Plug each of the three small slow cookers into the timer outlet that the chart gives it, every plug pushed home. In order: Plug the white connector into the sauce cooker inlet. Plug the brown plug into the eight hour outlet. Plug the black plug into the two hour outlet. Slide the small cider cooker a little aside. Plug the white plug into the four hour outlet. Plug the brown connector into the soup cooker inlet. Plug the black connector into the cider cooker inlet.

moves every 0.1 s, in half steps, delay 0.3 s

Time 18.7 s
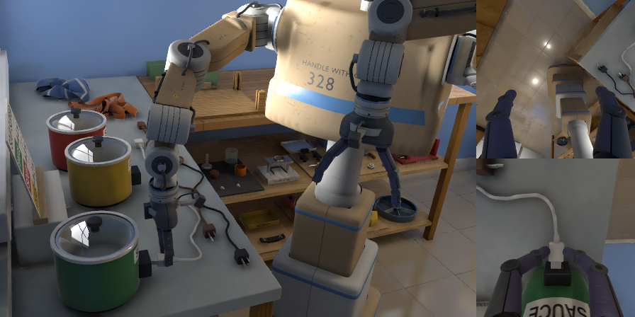C526 R473669471502600500530500405019t500483645i500519646e478579520 L562611453500600500411500546126t500575646i500426647e615527462

R492500502
R492496502
R492494502
R492496502
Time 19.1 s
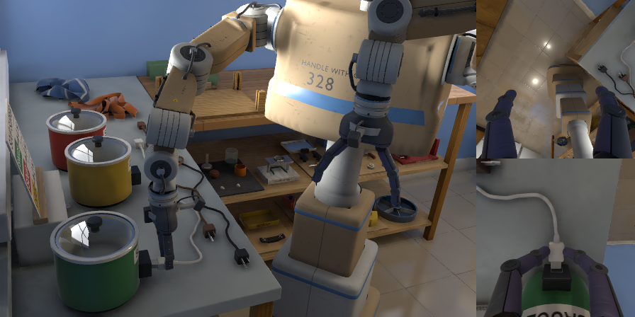C526 R472671470503600501531500405019t500483645i500519646e481580519 L562611454500600500411500546126t500575646i500426647e615527462

hold
hold
hold
R512494510
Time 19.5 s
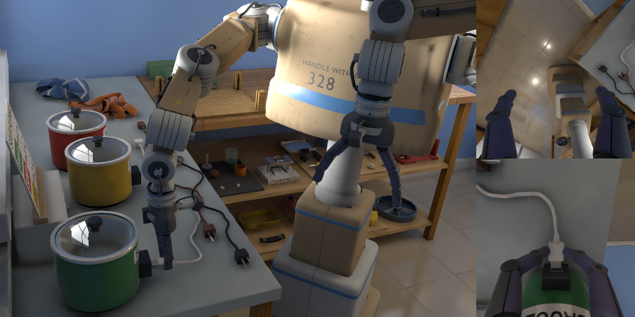C526 R472671470504600501531500405019t500483645i500519646e483581518 L562611454500600500411500546126t500575646i500426647e615527462

R528490516
R536486518498502502500
R534484516e478486508
R524488512
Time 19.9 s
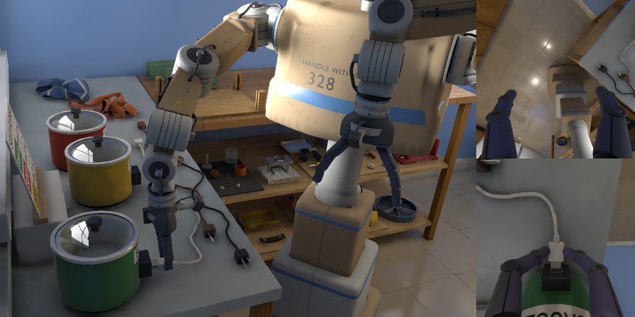C526 R474671471503600501531500405019t500483645i500519646e479580520 L562611453500600500411500546126t500575646i500426647e615527462

hold
hold
R502496502502500498500
R502496504
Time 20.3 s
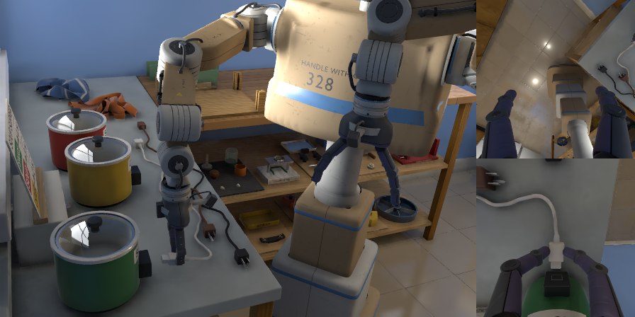C526 R479669473502600500530499405019t500483645i500519646e475578522 L562611454500600500411500546126t500575646i500426647e615527462

hold
hold
hold
hold
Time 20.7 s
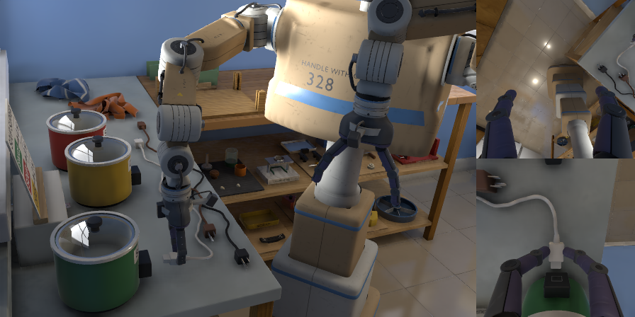C526 R479669473503600501530500405019t500483645i500519646e475578522 L562611454500600500411500546126t500575646i500426647e615527462

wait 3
R494502498500500498500
R484506494502498496500
R482506494502498494500
R484502494
R486500498
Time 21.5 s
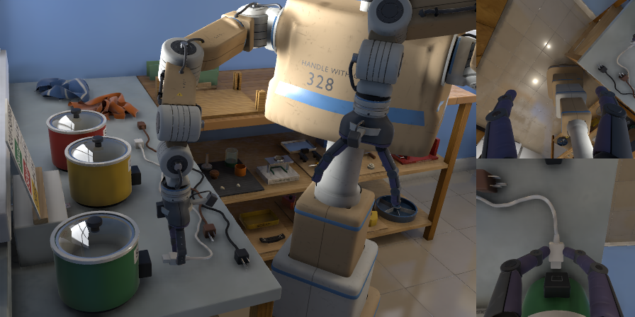C526 R478669473503600501530500405019t500483645i500519646e476578521 L562611454500600500411500546126t500575646i500426647e615527462

R490496500
R492496502
R492496502
R492496502
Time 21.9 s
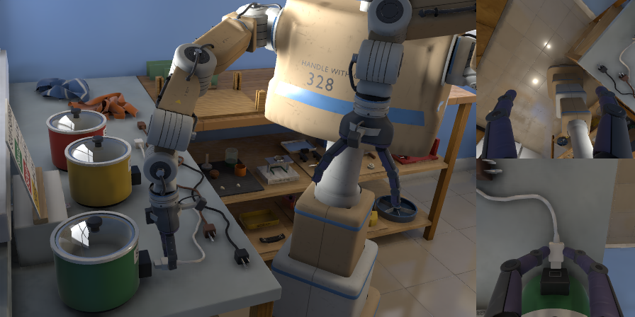C526 R474671470506600502531500405019t500483645i500519646e483580517 L562611454500600500411500546126t500575646i500426647e615527462

R492496502
hold
R492496504
hold
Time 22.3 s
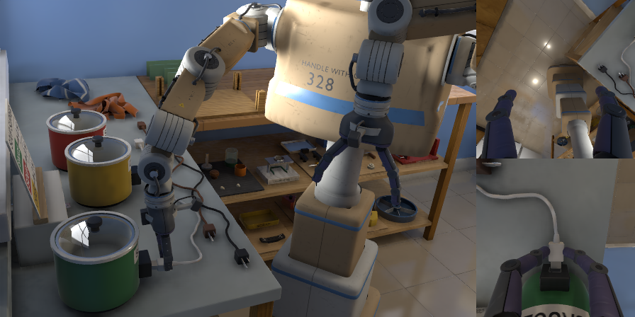C526 R472671469507600502531500405019t500483645i500519646e488582516 L562611454500600500411500546126t500575646i500426647e615527462

hold
R502498510500502502500
R512494514
R512488514
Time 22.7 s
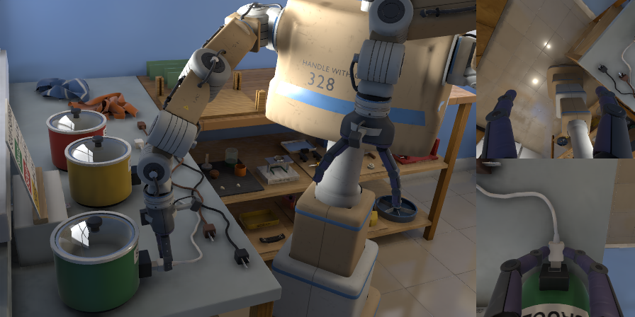C526 R472671469507600502531500405019t500483645i500519646e488582515 L562611454500600500411500546126t500575646i500426647e615527462

R510482510498500500500
R506482510
R502484510
R498488508
